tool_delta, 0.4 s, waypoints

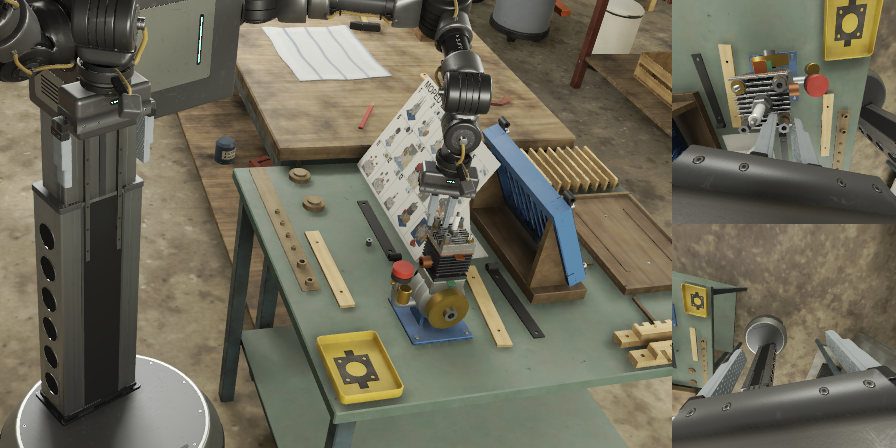R -209 696 1076, 0 100 0, -71 0 -70, 110. L 364 1038 1556, 0 100 0, -100 0 1, 21. Base. Camera 2086, 9 57 82, 99 -15 0

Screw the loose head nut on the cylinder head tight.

R500500500 L499500500500500389500 B500500500
